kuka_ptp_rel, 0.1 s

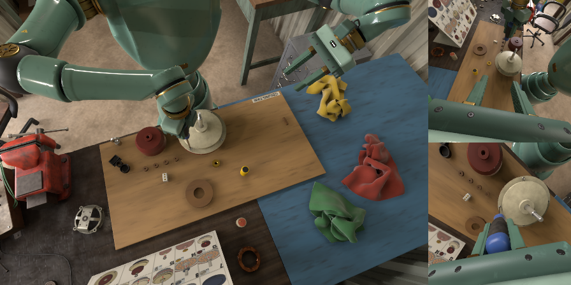R joints 112 23 -102 98 130 -98 52, 480 -71 224, 0 0 -100, -78 63 0, 29. L joints 85 57 -51 92 156 -110 -15, 501 237 360, -1 -71 -70, -100 1 0, 45. Torso joints 290. Base. Camera 770 -78 801, -36 13 -93, 34 94 0

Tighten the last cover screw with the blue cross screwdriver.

R: PTP_REL {A1 -2.00, A2 0.97, A3 2.63, A4 0.45, A5 -0.56, A6 -2.20, A7 -11.46}
R: GRIP(18.9)
L: PTP_REL {A1 0.03, A2 -0.02, A3 -0.01, A4 0.09, A5 -0.04, A6 0.04, A7 0.08}
